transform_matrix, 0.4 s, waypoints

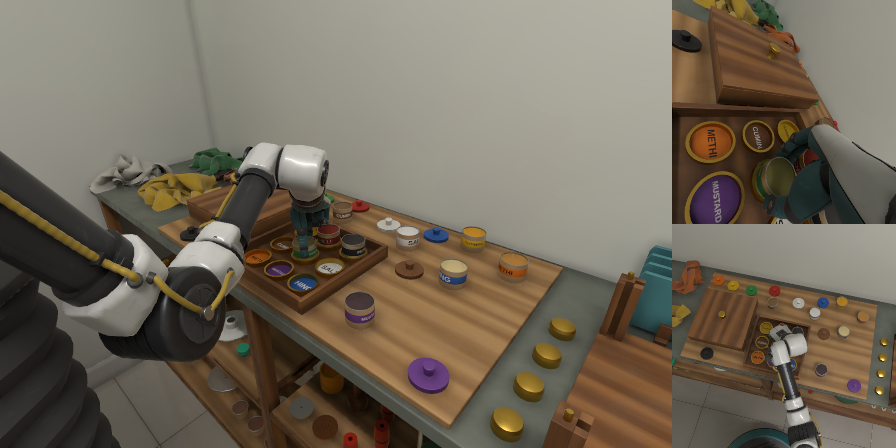R 549 -277 58, 0 0 -100, 97 26 0, 44, tips 16 13 125, 24 73 126, 6 72 126, -10 43 56, -22 41 51. Base. Camera -118 -500 456, 87 20 -45, 21 -98 -3
matrix: -0.256 0.967 -0.001 0.549 0.967 0.256 0.001 -0.277 0.002 -0.001 -1.000 0.058; gripper: 0.044; thumb: 0.016 0.013 0.125; index: 0.024 0.073 0.126; middle: 0.006 0.072 0.126; ring: -0.010 0.043 0.056; little: -0.022 0.041 0.051
base: 0.000 0.000 0.000

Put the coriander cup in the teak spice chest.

matrix: -0.265 0.964 -0.004 0.546 0.964 0.265 0.003 -0.279 0.004 -0.003 -1.000 0.078; gripper: 0.071; thumb: 0.015 0.000 0.124; index: 0.024 0.089 0.125; middle: 0.006 0.090 0.125; ring: -0.010 0.040 0.059; little: -0.021 0.038 0.054
